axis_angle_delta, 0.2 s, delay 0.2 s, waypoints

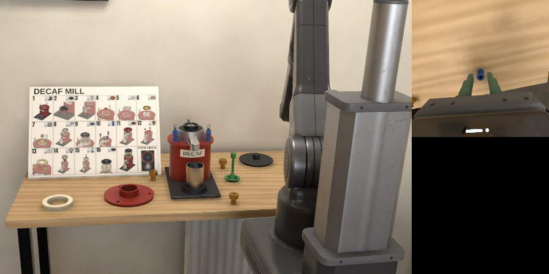R 417 -144 42, 0 0 -100, -19 -98 0, 32. Base. Camera -926 435 652, 93 -18 -32, -18 -98 3

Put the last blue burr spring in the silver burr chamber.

position: 0.0 0.0 -1.3; rotation: -0.67 -0.66 -0.33 0.2; gripper: 1.3
base: 0.0 0.0 -0.1
